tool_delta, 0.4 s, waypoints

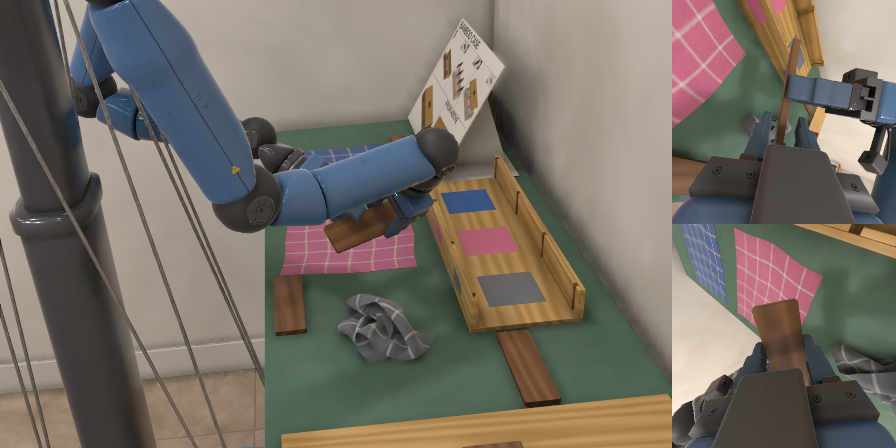R 39 689 1293, -36 77 53, 43 64 -64, 53. L -17 680 1284, 74 58 -35, 35 -77 -54, 36. Base. Camera 825, -3 47 88, 100 7 0

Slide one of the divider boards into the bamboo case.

R500500500500500500490 L500500500500500500464 B500500500
